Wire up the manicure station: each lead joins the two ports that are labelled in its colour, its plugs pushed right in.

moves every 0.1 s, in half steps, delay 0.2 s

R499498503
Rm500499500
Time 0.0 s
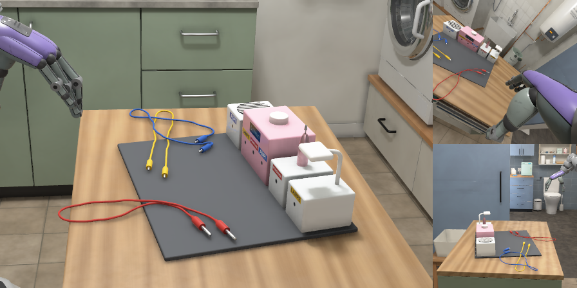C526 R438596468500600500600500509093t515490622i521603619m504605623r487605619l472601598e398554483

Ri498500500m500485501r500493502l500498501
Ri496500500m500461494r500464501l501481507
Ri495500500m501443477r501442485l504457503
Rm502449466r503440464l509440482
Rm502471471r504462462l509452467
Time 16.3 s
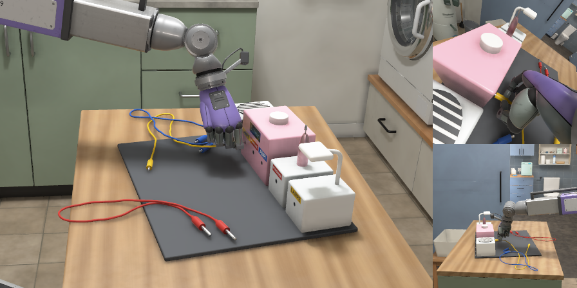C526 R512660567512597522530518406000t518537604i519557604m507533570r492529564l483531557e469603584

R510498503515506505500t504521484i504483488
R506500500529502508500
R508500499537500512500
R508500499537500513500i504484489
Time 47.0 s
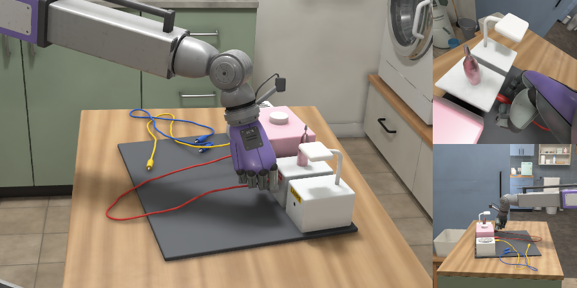C526 R526658528516592536527531409005t517529605i518566605m507533578r492529572l482531564e483600543

R434476506496528501500m500501503r500501502
R430490523496544501500m500501503r500501502l500501502
R432500539494556502500m500501503l500501502
R433506547493564503500m499501503
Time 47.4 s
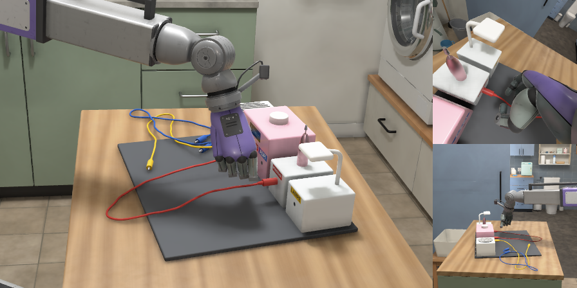C526 R513652529522593531509530405005t517530604i518566605m507535583r492531577l482532569e472595548

R435508549493566503500m499501503
R433508549493568505500
R433508549494568507500
R435508549494566507500
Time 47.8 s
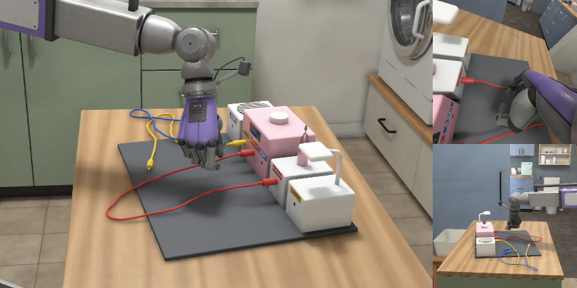C526 R501653537531594516470526408005t517530604i518566605m506536586r492531578l482532570e466597564

R435508549497568508500
R435510549497568508500
R437510548497566510500
R437508548499566509500
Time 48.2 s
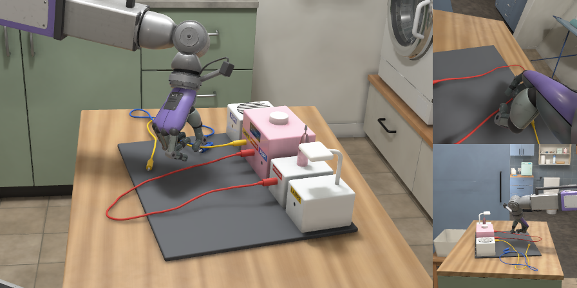C526 R488655546531595498430521432005t517530604i518566605m506536586r492531578l482532570e465599575

R439508547499566509500
R445514541500560511500
R455520532501548513500
R473522519500530511500
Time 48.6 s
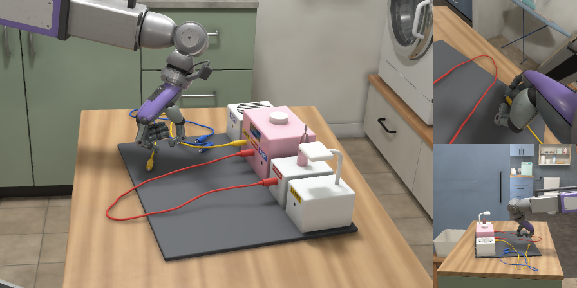C526 R475657556521596483406516471005t517530604i518566605m506536586r492531578l482532570e465602579

R487520509501516508500
R495512504
hold
hold
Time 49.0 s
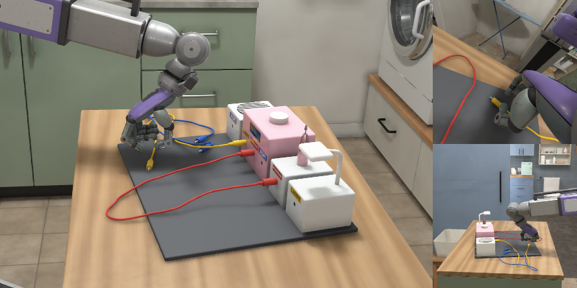C526 R469661559511597480401510490005t517530604i518566605m506536586r492531578l482532570e466606579

hold
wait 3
R501508497496498501500
R503518497493498505500
R503528497490496506500
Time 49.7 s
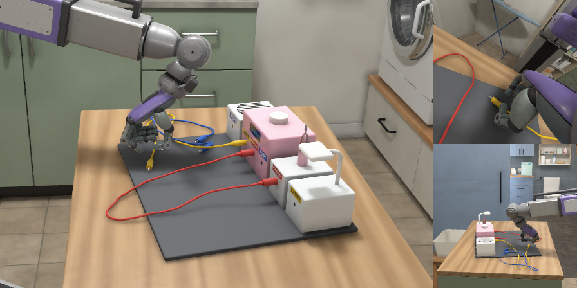C526 R469661559511597480401509489005t517530604i518566605m506536586r492531578l482532570e467607579

R503532497490496506500
R502526499
R502514499496498501500
R499504498
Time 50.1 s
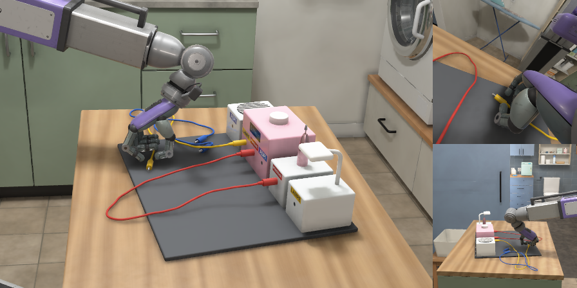C526 R470668558507596474401504486005t517530604i518566605m506536586r492531578l482532570e469614582

hold
R499502498
hold
Rt500501500i500498500
Rt500505500i500496499
hold
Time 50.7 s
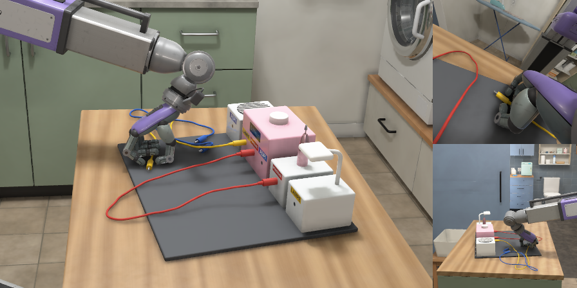C526 R470669558507596473401503486004t517531604i518565605m506536586r492531578l482532570e469614582

Ri501496499
Ri500496500
Rt500501500i500496500
Ri500500501
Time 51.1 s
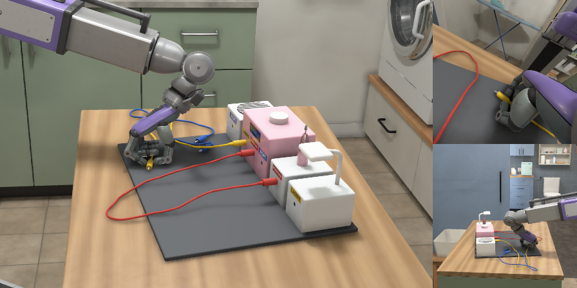C526 R470669558507596473401504486000t517535604i519561604m506536586r492531578l482532570e469615582

Rt501502498i501497498m500500499r500500499
Rt501507496i501493496m501499496r500499496l501499497
Rt501510494i502489493m501498496
Rm500498496r500499496l502499496
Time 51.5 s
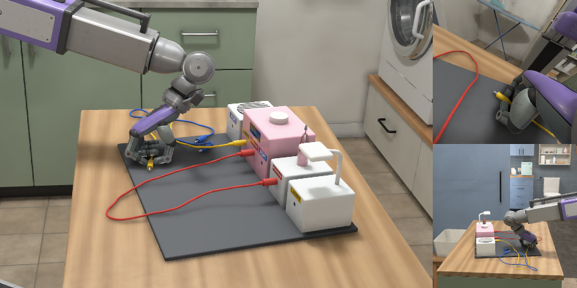C526 R470669558507596473401504486000t517536603i519558603m506535584r492531576l482532568e469615582

R498494501501500497500t501511495i502489494m500498496r500499496l502500496
R498490501500500496500m500499496r500499496l502500496
R497480499502500489500t502512494m500499496r500499496l501499496
R500468496502498484500m500499496r500499496l500499496
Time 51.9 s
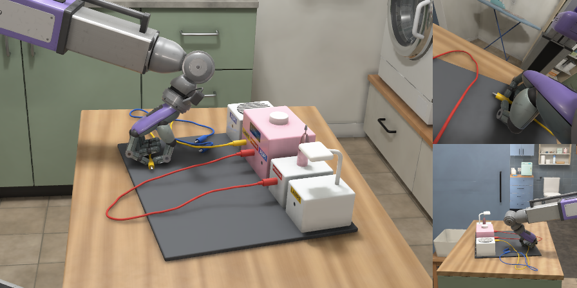C526 R470668559509596473401505486000t516537604i522556603m507533579r492530573l484531564e468613582

R508460486504490481500t503509494i497495497m500499496r500499496l500499496
R520462475504478481500t503505496i497498499m500499496r500499496
R537470458503464486500m500499496r500499496l500501498
R549482445502452493500t502506495i500495497m500500497r500500496
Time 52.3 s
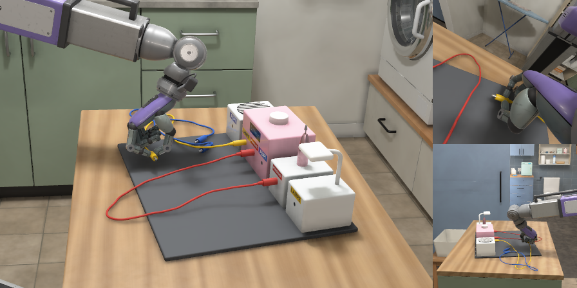C526 R473661556523595477404518479000t517537604i520557603m507532575r492528568l484530559e463605580

R557488435499444498500t501507495i501492496m500500497l500501499
R558490433498440501500t501508495i501491495m500501498
R557494431498440501500t501509494i502490494r499501498
R559498430497438499500t501510494i502489494
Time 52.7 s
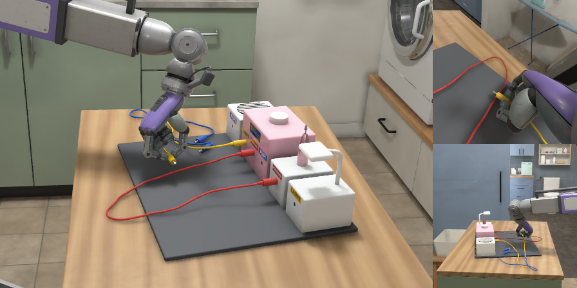C526 R484658544531594488419520445000t518537604i519558604m507532571r492528565l483531557e465602573

R561498429497438499500t501511493i502489493r500501498
R560498432497440499500r500500498
R559498430497440499500
R559500430497440499500
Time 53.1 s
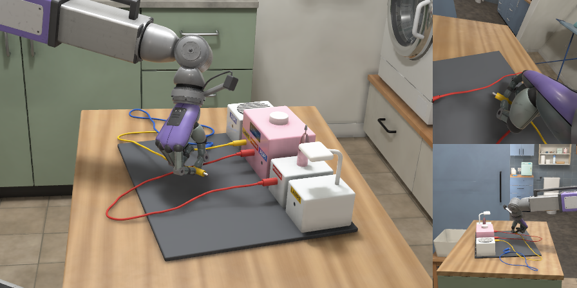C526 R497658530533595502450519416000t518537604i524556603m507533570r492529564l483531557e468602561

R561500429499438498500t503512491i497492495
R561500429499438498500
R560500432497440497500
R560500434497442497500
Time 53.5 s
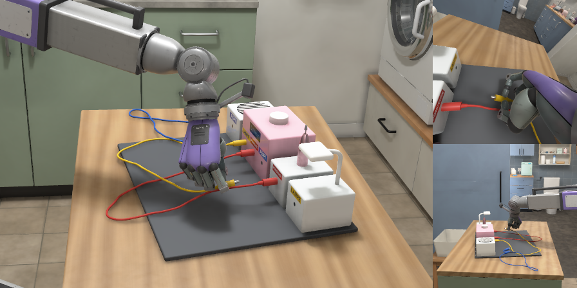C526 R510658516528595516490519402000t516538605i526555602m507533570r492529564l483531556e471603545

R556502444499450498500t505512490i496492495
R548506458499462498500
R536506477499476498500
R522506491499488498500i502492496
